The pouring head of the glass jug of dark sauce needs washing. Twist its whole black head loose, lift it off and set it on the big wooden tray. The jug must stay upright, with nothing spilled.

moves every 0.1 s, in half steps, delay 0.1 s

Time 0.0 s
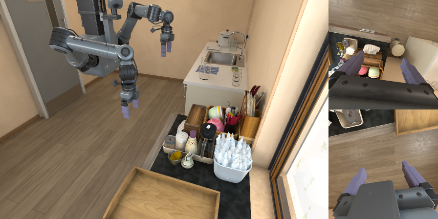C533 R459637458500600500467500405094e388552474 L505592562500600500533500595094e453535620

hold
B502497498
B508490492
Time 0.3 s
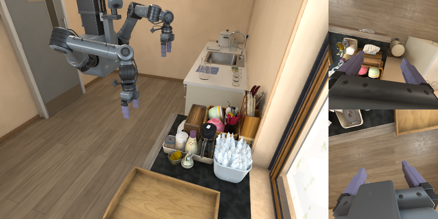C533 R459637458500600500467500406094e387552474 L505592561500600500533500594094e453535619

B515480485
B522470478
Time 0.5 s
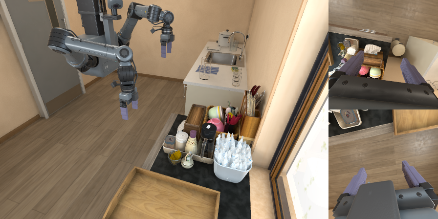C533 R457637452500600500465500406094e386552469 L505592554500600500535500594094e455535613

B528462472
B532456467
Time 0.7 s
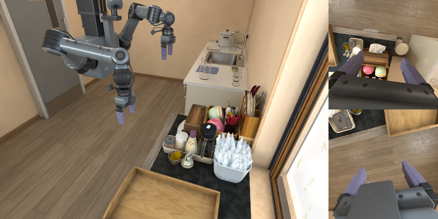C533 R454637439500600500461500408094e383552460 L506592539500600500539500592094e458535600

B535452463
B537449461
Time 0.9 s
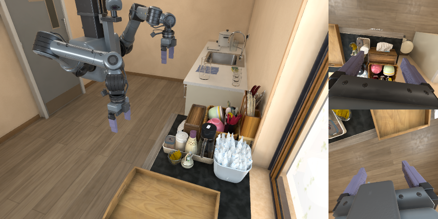C533 R448637423500600500456500410094e379552447 L506592520500600500544500590094e462535584

B537449461
B535451463
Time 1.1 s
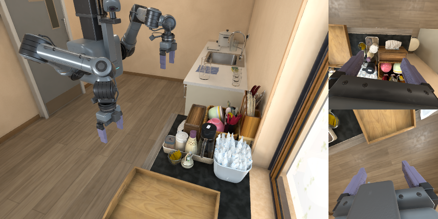C533 R442636405500600500451500413094e374552434 L505592499500600500549500587094e464535565

B533454466
B529460470
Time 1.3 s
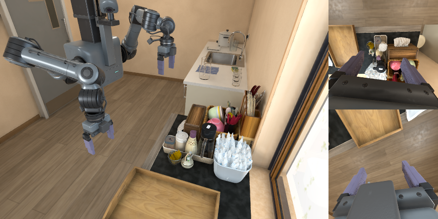C533 R434636390500600500446500416094e368552423 L503592480500600500554500584094e466535549

B524468476
B515477482
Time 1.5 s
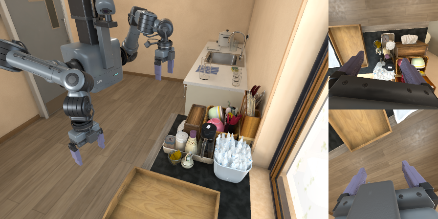C533 R428636377500600500442500418094e364552415 L500592464500600500558500582094e466535537

B506486489
hold
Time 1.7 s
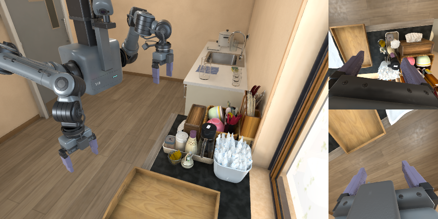C533 R424636374500600500441500419094e361552411 L498592460500600500559500581094e466535531

hold
hold
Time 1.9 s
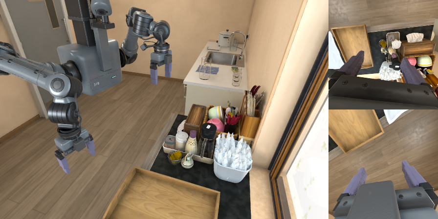C533 R425637375500600500441500419094e361552411 L498592461500600500559500581094e465535531

hold
hold
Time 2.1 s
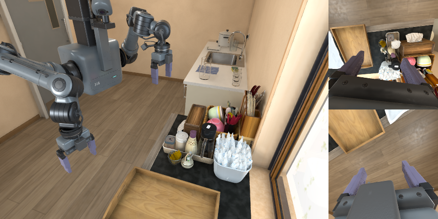C533 R425637375500600500441500419094e361552412 L498592461500600500559500581094e466535532

hold
R501502504499500497500 L504504501499502497500
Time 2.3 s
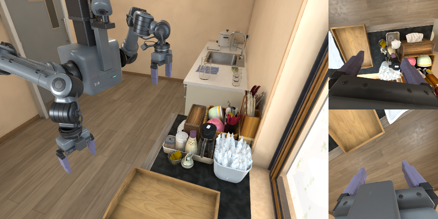C533 R425637375500600500441500419094e361552412 L498592461500600500559500581094e466535532

R500506506500498494500 L507508505496506494500
R498510510499498491500 L510514508493512489500
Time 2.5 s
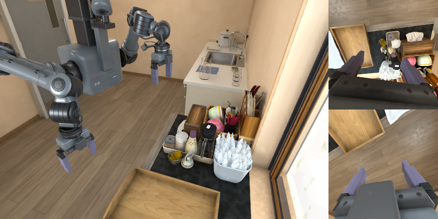C533 R425638376503600500442502419094e359553411 L499593461503600498561500579094e468535534

R499512515498498489500 L514518507490516486500
R498514518498498487500 L518524509490520481500e549488560
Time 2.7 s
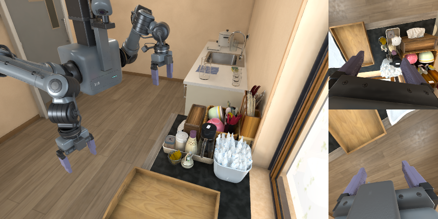C533 R425638377506600499442503418094e354555411 L501595462507600495565499576094e474534539

R499516521499498485500 L519528511487522478500e545488565
R501518522498498482500 L519528511485524477500
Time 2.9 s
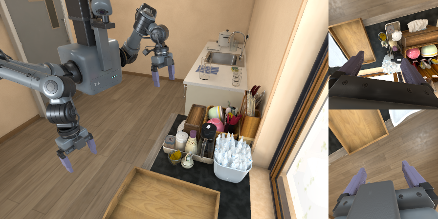C533 R424640380512599499443506418094e349558410 L503598463515598489571497570094e479532546

R501520522498496482500 L519528511485524476500
R501518522498496482500 L520528509487524476500
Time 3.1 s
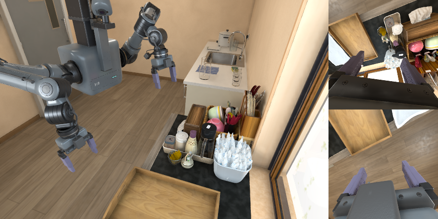C533 R425642382519598498445509417094e342563409 L505601464523596482577494564094e483532553

R503518522496498482497 L522528510487524476500
R505518523496498482500 L521530512485522476500
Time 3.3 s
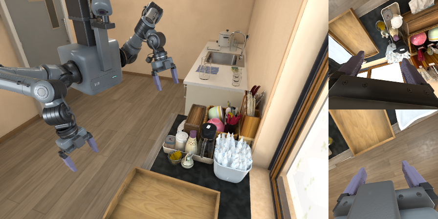C533 R425644384526596496446511416094e336569409 L507605465529592475582490557094e487532558

R505518523498498482494 L521530512485522477500
R506518524499498480500 L521530512485522477500
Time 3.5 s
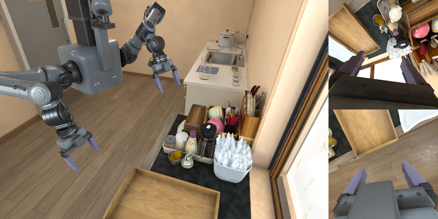C533 R425646387533594496448514416094e331575409 L510608467535588467585485550094e490533563

R509518522499498480491 L521532512485522476500e522506540
R511520523498498482500 L519534511485520476500
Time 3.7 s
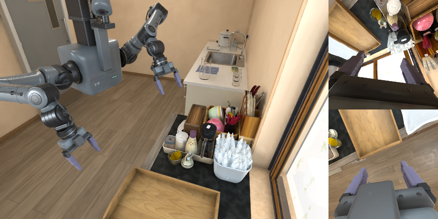C533 R426648390540592496450518415085e327585409 L512612468539582459588480544094e493534568

R515518523498498482496 L519532511484520475500
R519518524500498483500 L519534511483520477500e541532538
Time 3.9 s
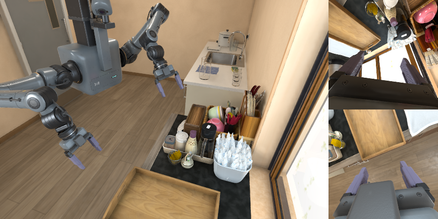C533 R428650392546589495452520415081e324595409 L514615469544575451589474539094e496536572

R522518523500498481497 L519534511481520476500e550546537
R524518521500498481500 L519534511482518474500e547546536
